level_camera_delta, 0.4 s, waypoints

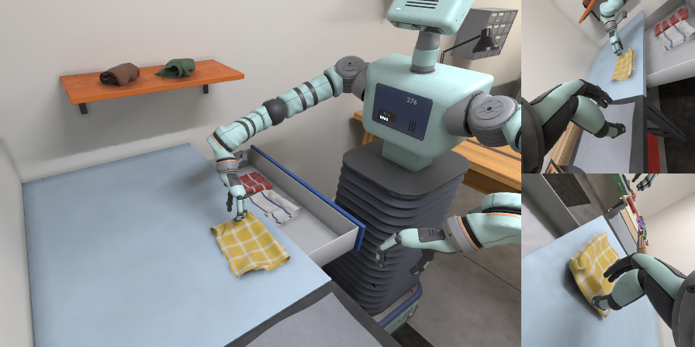R -55 563 680, -14 98 -14, 52 -5 -85, 39, tips 12 14 105, 18 65 105, 4 65 105. L 283 461 414, -13 99 4, 94 14 -30, 43, tips 13 -11 104, 18 -68 105, 3 -67 105. Base. Camera 1414, 2 53 85, 100 -3 0

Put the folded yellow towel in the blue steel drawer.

R499537500500500500501t500500500i500500500m500499500 L500500500t500499500i500500500m500501500 B500500500
